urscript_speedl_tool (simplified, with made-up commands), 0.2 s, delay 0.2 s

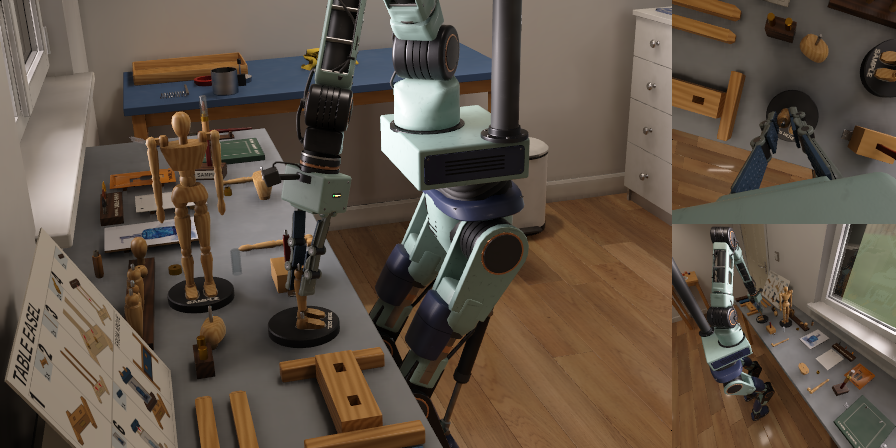R -86 622 1316, -21 97 -16, -68 -3 73, 20. Base. Camera 723, -2 37 93, 100 5 0

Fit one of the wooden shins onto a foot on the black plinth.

speedl(in_tool([-0.005, 0.003, 0.019, 0.03, -0.05, 0.01]), a=5)
rq_move(234)
set_base([0.000, 0.000, 0.00])
